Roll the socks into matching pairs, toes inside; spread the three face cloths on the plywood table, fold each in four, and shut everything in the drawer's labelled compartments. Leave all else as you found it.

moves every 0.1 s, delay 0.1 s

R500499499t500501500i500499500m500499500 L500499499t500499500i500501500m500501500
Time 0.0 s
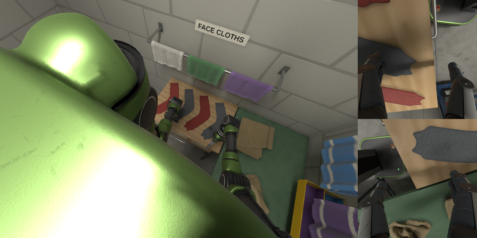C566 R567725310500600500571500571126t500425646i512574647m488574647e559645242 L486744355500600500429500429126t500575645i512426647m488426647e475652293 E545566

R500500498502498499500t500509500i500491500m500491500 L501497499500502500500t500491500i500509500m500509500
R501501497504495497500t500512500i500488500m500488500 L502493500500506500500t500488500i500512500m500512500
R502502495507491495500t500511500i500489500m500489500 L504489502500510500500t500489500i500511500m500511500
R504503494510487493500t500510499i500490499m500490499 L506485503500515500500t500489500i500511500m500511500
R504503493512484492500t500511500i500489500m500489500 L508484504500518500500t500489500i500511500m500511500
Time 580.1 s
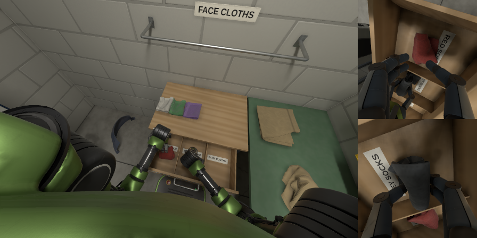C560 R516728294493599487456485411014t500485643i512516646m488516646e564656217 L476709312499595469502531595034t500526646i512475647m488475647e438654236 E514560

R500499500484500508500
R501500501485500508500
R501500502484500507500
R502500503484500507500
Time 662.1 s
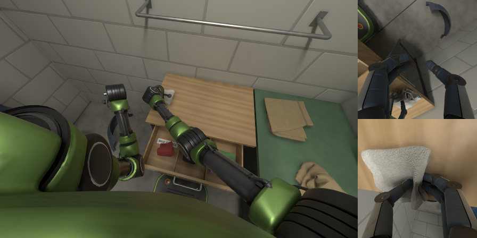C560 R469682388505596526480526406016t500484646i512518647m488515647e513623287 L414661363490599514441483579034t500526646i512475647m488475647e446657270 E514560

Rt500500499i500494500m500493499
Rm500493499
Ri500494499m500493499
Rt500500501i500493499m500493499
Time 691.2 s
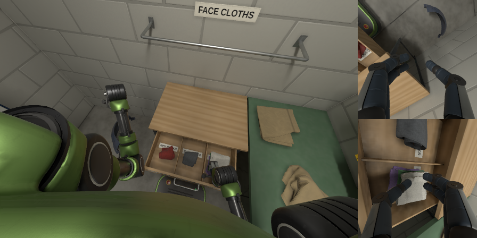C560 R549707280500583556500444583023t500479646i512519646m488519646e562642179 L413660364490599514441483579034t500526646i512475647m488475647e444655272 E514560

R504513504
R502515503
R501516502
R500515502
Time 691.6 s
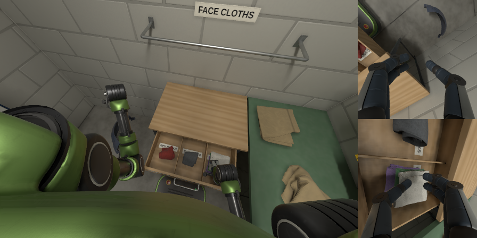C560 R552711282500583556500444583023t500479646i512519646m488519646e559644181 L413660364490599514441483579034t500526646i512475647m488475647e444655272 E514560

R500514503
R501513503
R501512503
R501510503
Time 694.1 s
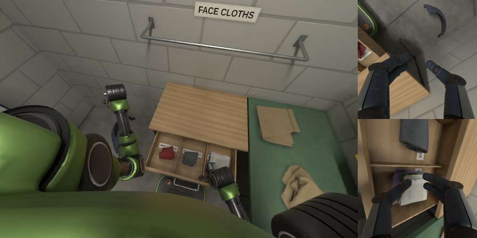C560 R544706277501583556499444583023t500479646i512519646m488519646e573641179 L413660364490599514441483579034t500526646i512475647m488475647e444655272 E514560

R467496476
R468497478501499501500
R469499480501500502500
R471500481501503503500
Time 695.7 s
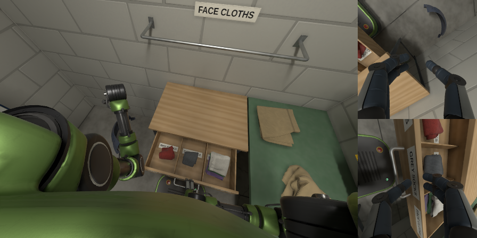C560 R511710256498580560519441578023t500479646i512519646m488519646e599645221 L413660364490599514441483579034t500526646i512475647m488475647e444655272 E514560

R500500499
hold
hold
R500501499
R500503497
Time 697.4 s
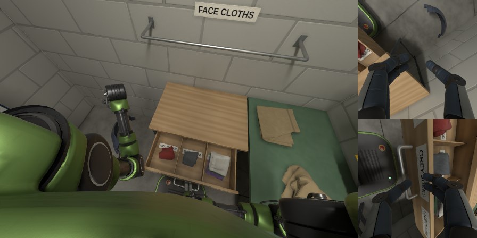C560 R509716253501581559520442579023t500479646i512519646m488519646e597647224 L413660364490599514441483579034t500526646i512475647m488475647e444655272 E514560

R499506497
R500506497
R500507497
R500507497500500499500
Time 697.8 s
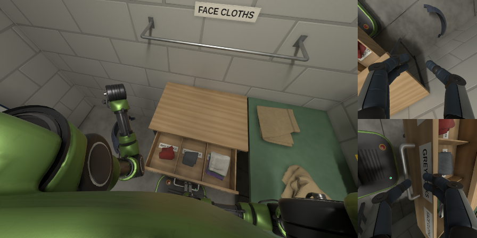C560 R509718252502581558520443579023t500479646i512519646m488519646e596647224 L413660364490599514441483579034t500526646i512475647m488475647e444655272 E514560

R499507497
R499507497
R499507497499501500500
R500507497
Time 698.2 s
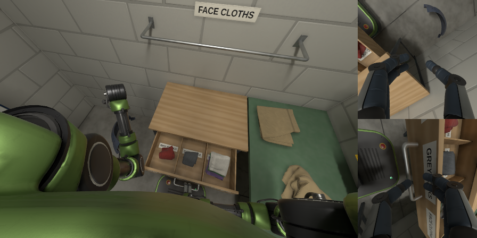C560 R509721251503581558520442579023t500479646i512519646m488519646e595648225 L413660364490599514441483579034t500526646i512475647m488475647e444655272 E514560

R500507497
R500507498
R500507498
R500507498
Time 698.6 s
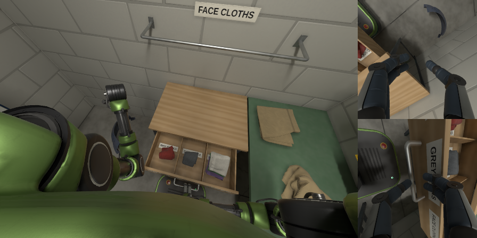C560 R509724251503582558521443580023t500479646i512519646m488519646e594648225 L413660364490599514441483579034t500526646i512475647m488475647e444655272 E514560

R500507497
R500507497
R500507498499500500500
R500507498
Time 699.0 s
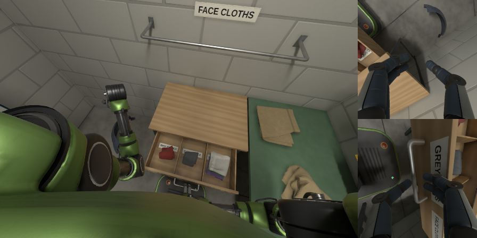C560 R509726250503582558521443580023t500479646i512519646m488519646e594648226 L413660364490599514441483579034t500526646i512475647m488475647e444655272 E514560

R500507499
R500507498
R500507498500500499500
R500507499
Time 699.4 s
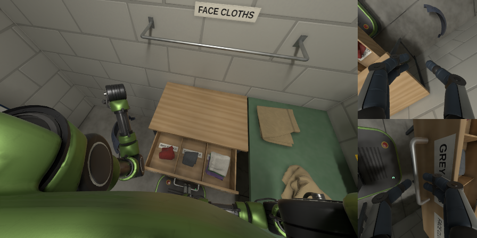C560 R509728250503582557521444580023t500479646i512519646m488519646e593649226 L413660364490599514441483579034t500526646i512475647m488475647e444655272 E514560

R500507500
R500507500
R500507500
R500507501
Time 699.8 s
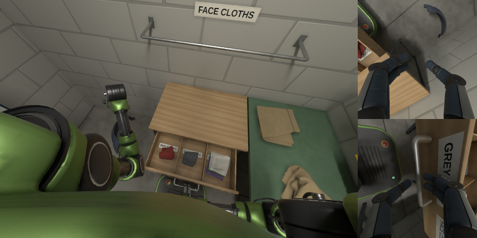C560 R509731250504582557520444580023t500479646i512519646m488519646e592649226 L413660364490599514441483579034t500526646i512475647m488475647e444655272 E514560

R500507502
R500507503
R500506503
R500505503
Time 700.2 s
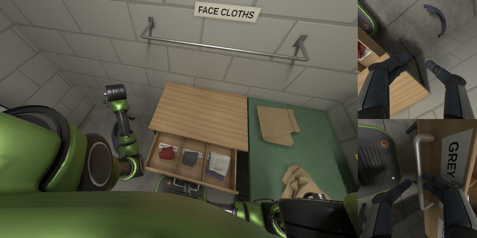C560 R509733251504582557520444580023t500479646i512519646m488520647e591649225 L413660364490599514441483579034t500526646i512475647m488475647e444655272 E514560

R501505504
R501504504
R500504504
R500502504
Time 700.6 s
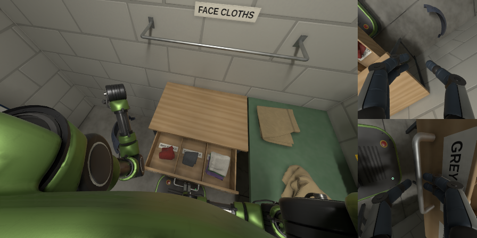C560 R509735252504582557520444580023t500479646i512519646m488520647e591650224 L413660364490599514441483579034t500526646i512475647m488475647e444655272 E514560

hold
R500500501
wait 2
Rt500505500i500496500m500495500
hold
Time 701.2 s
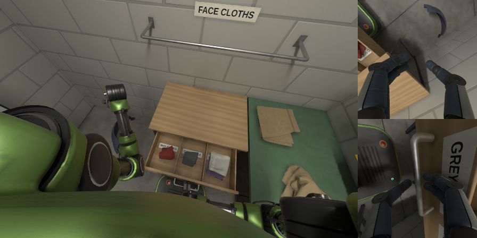C560 R509735253504582557520444580023t500479646i512519646m488520647e590650223 L413660364490599514441483579034t500526646i512475647m488475647e444655272 E514560

Rt500505500i500496500m500495500
Rt500506500i500495500m500495500
R500500499t500505500m500495500
Rt500505500i500495500m500495500
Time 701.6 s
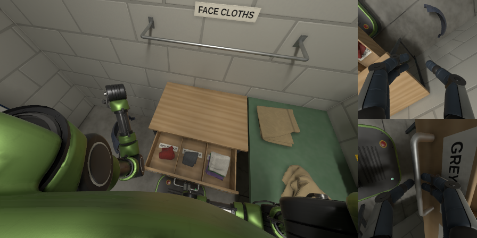C560 R509735253504582557520444580013t500485646i512515646m488514647e590650223 L413660364490599514441483579034t500526646i512475647m488475647e444655272 E514560

Rt500506500i500495500m500495500
Rt500505500i500495500m500495500
Rt500505500i500495500m500495500
Rt500503499i500498499m500498499
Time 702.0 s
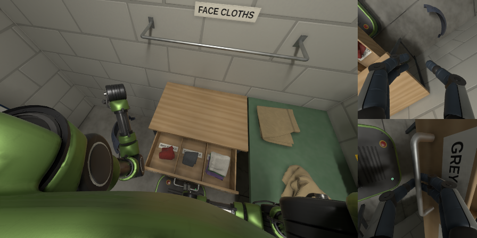C560 R509736253504582557520444580001t500492646i512510647m488509647e590650223 L413660364490599514441483579034t500526646i512475647m488475647e444655272 E514560

Rt500512493i500491495m500491495
Rt500520487i500484491m500485491
Rt500522485i500481490m500482490
Rt500520487m500484492
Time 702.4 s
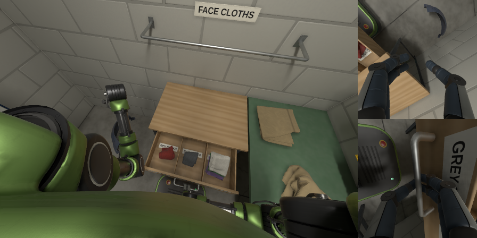C560 R509736253504582557520444580000t500496643i512507645m488505645e590650223 L413660364490599514441483579034t500526646i512475647m488475647e444655272 E514560

Ri500484492
Rt500519489
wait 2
R499495498
R499494500m500485492
R500493502
R500492505501500501500
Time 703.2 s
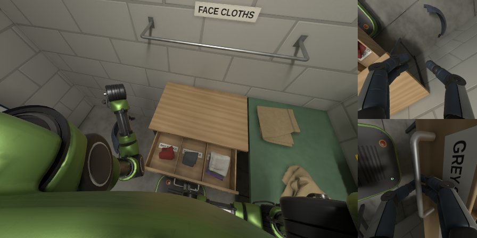C561 R509736254504582557520444580000t500497643i512504644m488503644e590650222 L413660364490599514441483579034t500526646i512475647m488475647e444655271 E514560

R501493508502500501500t500521487
R502493512503500500500i500487493
R503494517503500500500
R504494521503500500500m500489494
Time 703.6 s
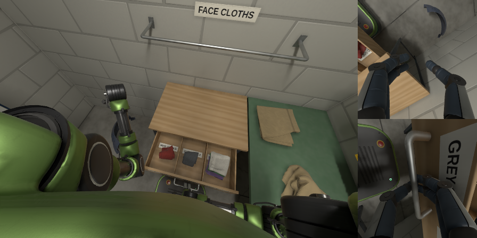C560 R510736257504581558520442579000t500493645i512499642m488499643e590650222 L413660364490598514441483579034t500526646i512475647m488475647e444655272 E514560

R505494525504500500500
R506494528504500500500m500491495
R506494530503500499500t500526485
R506494531503500499500
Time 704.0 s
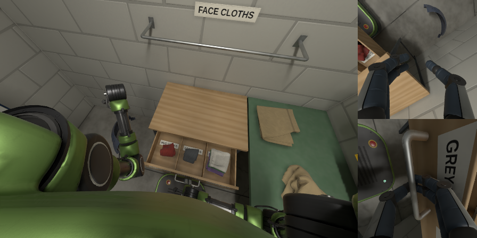C560 R512736264505579561520439577000t500492645i512498642m488498643e589650218 L413660364490598514441483579034t500526646i512475647m488475647e444655272 E514560

R507494532503500500500
R507494532504500500500
R507495532504500500500
R507495531t500525485i500493495m500492494
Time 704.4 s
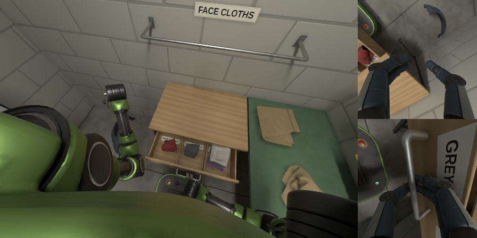C560 R515736273506576564519436574000t500492645i512498642m488498643e586650213 L413660364490598514441483579034t500526646i512475647m488475647e444655272 E514560

R507494532503500500500
R507494533503500500500t500524485
R507494534503500499500
R507494534503500499500t500523486m500493495
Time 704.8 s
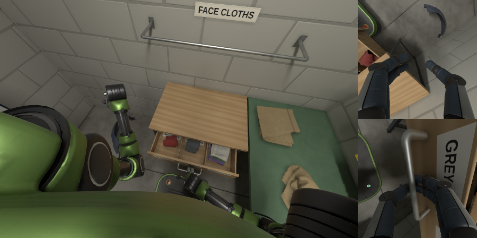C560 R517736282506574567519433572000t500493644i512498642m488498642e582651210 L413660364490599514441483579034t500526646i512475647m488475647e444655272 E514560

R508494535i500494496
R508494535503500500500
R508494536t500523487
R507493536503500500500t500518490i500498498m500498498
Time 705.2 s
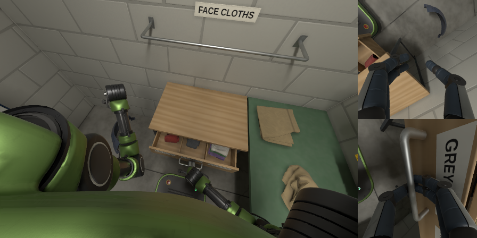C560 R519736290507573568518432571000t500493644i512498641m488498642e576652209 L413660364490599514441483579034t500526646i512475647m488475647e444655272 E514560

R506492535503500500500m500499499
R506492535t500523487i500494497m500494497
R506493533502500500500t500524487
R506493532502500500500
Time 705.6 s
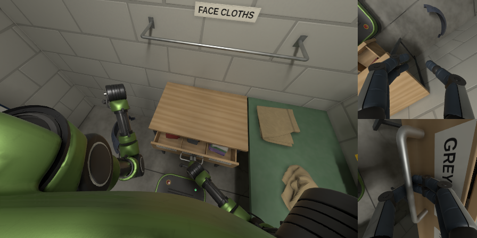C560 R522736301508570571518429568000t500492644i512498641m488496641e570653209 L413660364490599514441483579034t500526646i512475647m488475647e444655272 E514560

R505493529503500500500i500493496m500494496
R505493527
R504493524t500524487m500494496
R504493523501500500500t500525487
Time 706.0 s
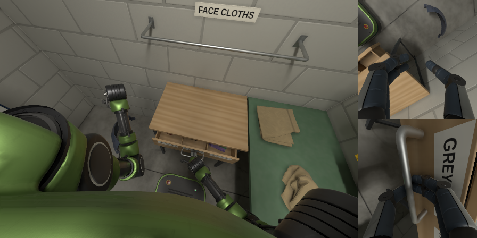C560 R524736308508568573517427566000t500493643i512497641m488495641e566655211 L413660364490599514441483579034t500526646i512475647m488475647e444655272 E514560

R503493520
R502493518501500500500
R502493515501500501500
R501493513
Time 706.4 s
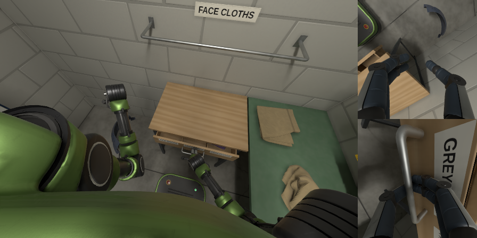C560 R525736312509567573517426565000t500493644i512497641m488495641e564655213 L413660364490599514441483579034t500526646i512475647m488475647e444655272 E514560

hold
hold
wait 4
R500493509
R500493510
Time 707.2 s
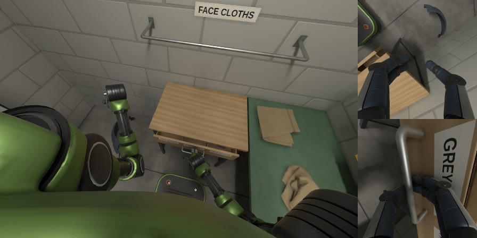C560 R525736314509567574517426565000t500494644i512497641m488495641e563655214 L413660364490599514441483579034t500526646i512475647m488475647e444655272 E514560

R501494511
R501494511
R501494511
R501495511
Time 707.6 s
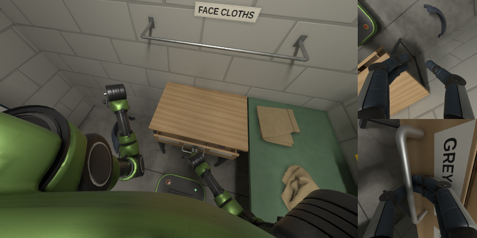C560 R526736315509567574517426565000t500494644i512497641m488496641e563655215 L413660364490599514441483579034t500526646i512475647m488475647e444655272 E514560

R501495512
R501495512
R501494512m500493496
R501494511
